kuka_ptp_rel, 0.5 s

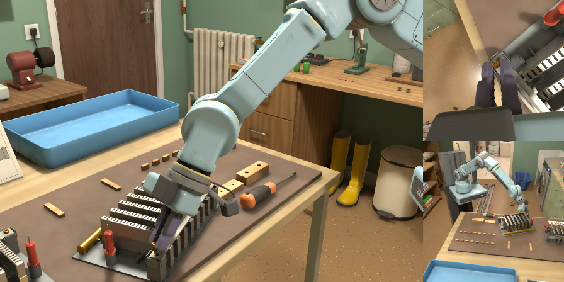R joints -9 54 16 79 8 22 -41, 716 271 83, 38 42 -83, 65 -75 -8, 7. Torso joints 581. Base. Camera 616 791 476, 4 -92 -40, -100 -5 1

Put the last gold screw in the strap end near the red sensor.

PTP_REL {A1 -0.43, A2 0.62, A3 -0.51, A4 -0.12, A5 -0.14, A6 -0.47, A7 0.27}
GRIP(0.0)
